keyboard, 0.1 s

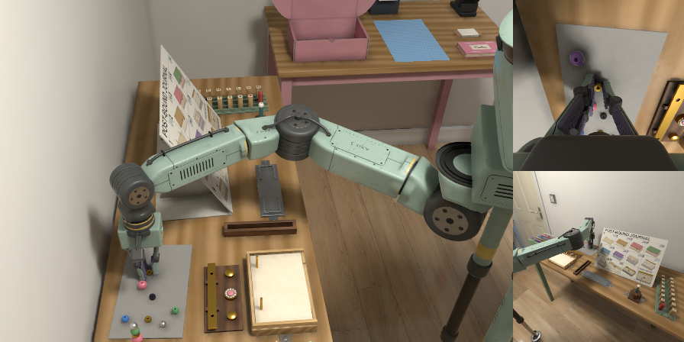R -241 937 774, 0 100 0, 100 0 8, 13. Base. Camera 1760, 0 65 76, 100 0 0

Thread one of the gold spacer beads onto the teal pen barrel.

> r13 x3
